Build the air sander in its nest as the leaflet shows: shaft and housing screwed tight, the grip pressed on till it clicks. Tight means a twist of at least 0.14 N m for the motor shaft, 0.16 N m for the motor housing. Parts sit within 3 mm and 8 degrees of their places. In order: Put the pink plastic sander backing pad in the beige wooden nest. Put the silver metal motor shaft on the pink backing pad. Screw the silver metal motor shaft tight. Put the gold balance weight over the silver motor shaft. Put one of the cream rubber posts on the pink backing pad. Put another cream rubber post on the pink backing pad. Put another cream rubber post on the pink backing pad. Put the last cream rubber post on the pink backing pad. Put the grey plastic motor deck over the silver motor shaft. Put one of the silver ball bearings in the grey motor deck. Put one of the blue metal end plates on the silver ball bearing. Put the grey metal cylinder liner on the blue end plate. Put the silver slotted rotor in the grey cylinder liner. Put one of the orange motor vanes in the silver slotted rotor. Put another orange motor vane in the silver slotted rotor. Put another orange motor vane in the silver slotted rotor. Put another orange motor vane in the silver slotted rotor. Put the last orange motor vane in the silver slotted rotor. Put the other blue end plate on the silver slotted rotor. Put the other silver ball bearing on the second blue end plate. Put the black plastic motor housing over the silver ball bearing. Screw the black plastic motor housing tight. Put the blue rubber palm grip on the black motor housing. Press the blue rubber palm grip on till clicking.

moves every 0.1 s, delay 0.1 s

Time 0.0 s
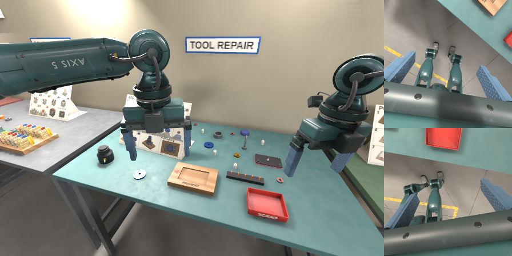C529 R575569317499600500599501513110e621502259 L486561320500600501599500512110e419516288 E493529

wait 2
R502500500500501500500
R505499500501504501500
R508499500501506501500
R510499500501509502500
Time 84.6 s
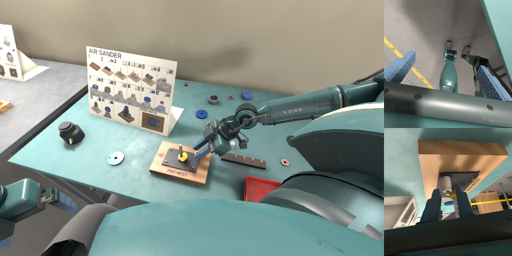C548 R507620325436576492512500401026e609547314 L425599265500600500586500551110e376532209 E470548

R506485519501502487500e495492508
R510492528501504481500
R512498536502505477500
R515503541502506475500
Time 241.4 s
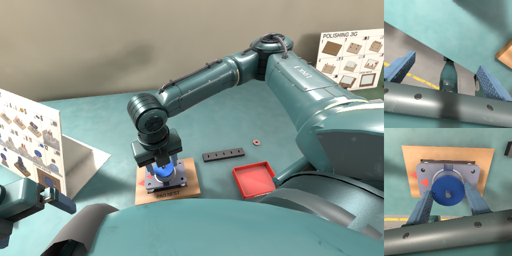C548 R483608303500600500589500545056e548543339 L425598265500600500586500551110e376532208 E470548

R500500499500500500510
hold
hold
hold
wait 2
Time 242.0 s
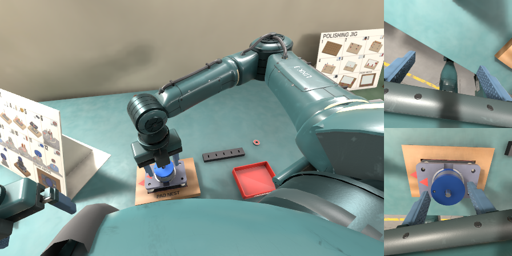C548 R483608303500600500589500545066e548543339 L425598265500600500586500551110e376532209 E470548

R500497500
R500491500
R504485502500502500477
R510483506500504500500
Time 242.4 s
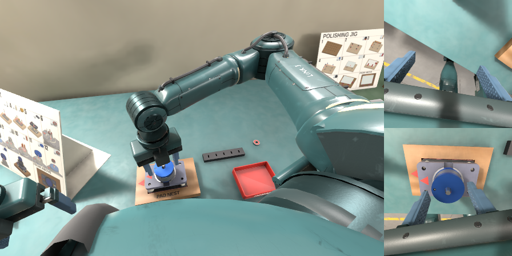C548 R483606303500600500589500545066e548542339 L425598265500600500586500551110e376532208 E470548

R522485511500509500500
R535491517500514500500
R545498521500518500500e556496492
R549503523500520500500
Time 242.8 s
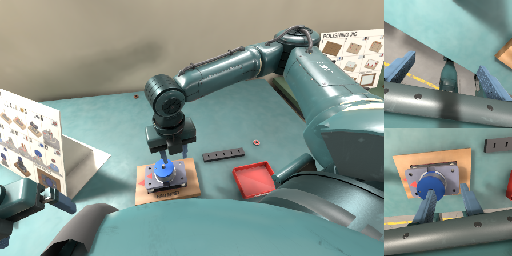C548 R494600308500600500595500531043e559539339 L425598265500600500586500551110e376532208 E470548

R550506523500521500500
R551509523500521499500
R550511523500521499500
R550512523500521499500
